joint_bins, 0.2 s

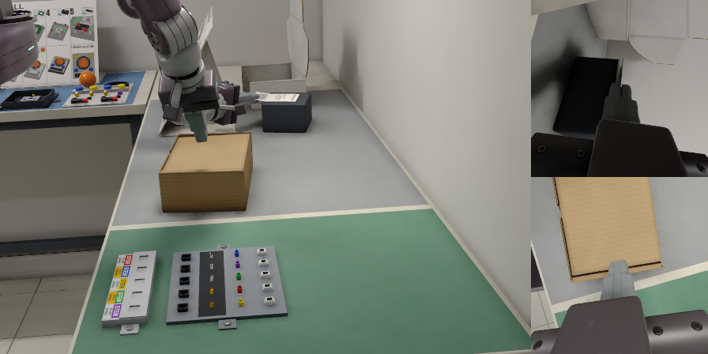R joints 3 47 16 91 -126 -36 38, 501 -106 153, 8 47 -88, 100 0 9, 0. L joints 10 78 38 55 41 -78 76, 560 420 81, 64 77 -8, 16 -3 99, 0. Torso joints 804. Base. Camera 674 -1298 513, -5 93 -35, 100 4 -4

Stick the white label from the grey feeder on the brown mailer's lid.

128 128 128 128 128 128 128 0 128 128 128 128 128 128 128 0 128 128 128 128
